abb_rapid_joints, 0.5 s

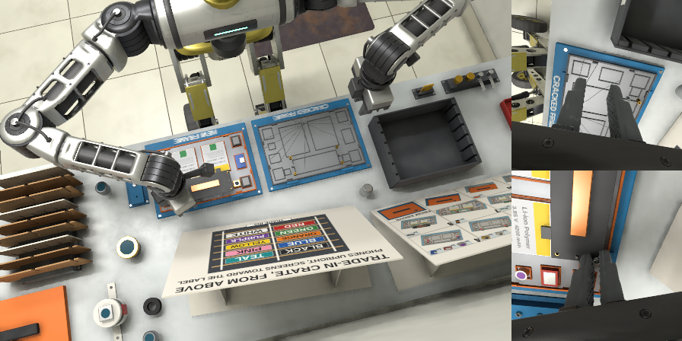R joints 92 53 -89 114 -88 92 131, 403 -203 25, 1 0 -100, 94 35 1, 8. L joints 123 70 -102 130 -69 97 -30, 310 255 111, 0 0 -100, 100 -1 0, 25. Torso joints 232. Base. Camera 668 -67 989, -29 5 -96, 25 97 -2
T_ROB_R: MoveAbsJ [92.5,52.5,-89.0,114.1,-87.9,92.1,131.1], vmax, fine, tool0;
T_ROB_R: g_MoveTo 8.1;
T_ROB_L: MoveAbsJ [122.6,69.5,-101.7,130.1,-69.0,97.5,-29.6], vmax, fine, tool0;
T_ROB_L: g_MoveTo 24.9;
Set_torso [231.8];
Set_base [0.0,0.0,0.0];

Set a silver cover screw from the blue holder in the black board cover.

T_ROB_R: MoveAbsJ [92.0,52.3,-88.6,113.5,-87.6,92.4,151.5], vmax, fine, tool0;
T_ROB_R: g_MoveTo 7.2;
Set_base [-0.1,0.0,0.0];
